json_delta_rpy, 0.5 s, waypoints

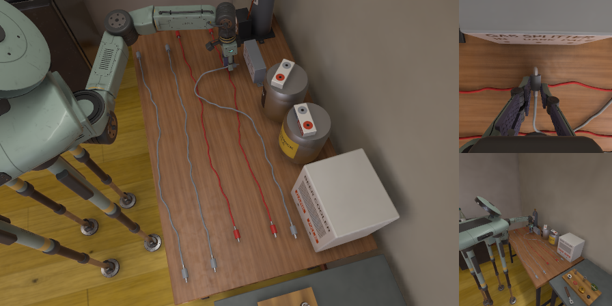R 798 73 51, 4 -2 -100, -34 -94 0, 18. Base. Camera 279 -676 1100, 24 36 -90, 82 -57 -1

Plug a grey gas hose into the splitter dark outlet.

{"arm": {"position": {"x": 13.1, "y": -6.3, "z": -5.3}, "rotation": {"roll": -0.1, "pitch": -0.3, "yaw": 0.1}, "grip": 0.08}}
